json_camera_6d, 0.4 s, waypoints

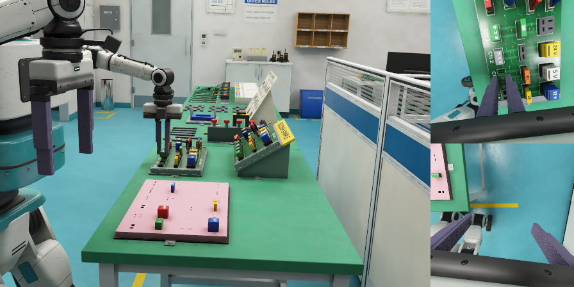R -256 22 802, -3 97 24, -19 23 -96, 128. L -184 25 1627, -3 97 24, 100 4 -3, 15. Base. Camera 1280, 3 -97 -24
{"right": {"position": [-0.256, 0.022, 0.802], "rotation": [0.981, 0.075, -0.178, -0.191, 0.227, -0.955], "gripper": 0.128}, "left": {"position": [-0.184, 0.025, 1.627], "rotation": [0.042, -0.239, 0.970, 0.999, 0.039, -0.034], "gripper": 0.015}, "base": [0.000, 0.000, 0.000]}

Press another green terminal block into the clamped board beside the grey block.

{"right": {"position": [-0.256, 0.022, 0.802], "rotation": [0.981, 0.075, -0.178, -0.191, 0.227, -0.955], "gripper": 0.128}, "left": {"position": [-0.185, 0.039, 1.630], "rotation": [0.041, -0.238, 0.971, 0.999, 0.038, -0.032], "gripper": 0.000}, "base": [0.000, 0.000, 0.000]}
